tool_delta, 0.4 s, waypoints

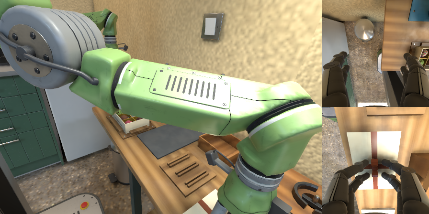R 151 351 175, 0 100 0, 82 0 57, 29, tips 18 -22 147, 18 22 147, -18 23 147, -18 -22 147. L -249 230 870, 0 100 0, 56 0 -83, 126, tips 18 74 147, 18 -74 147, -18 -74 147, -18 74 147. Base. Camera 388, 1 45 89, 100 -3 0

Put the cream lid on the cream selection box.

R500500500500500500485t500508500i500492500m500491500r500508500 L500500500501500500500 B500500500
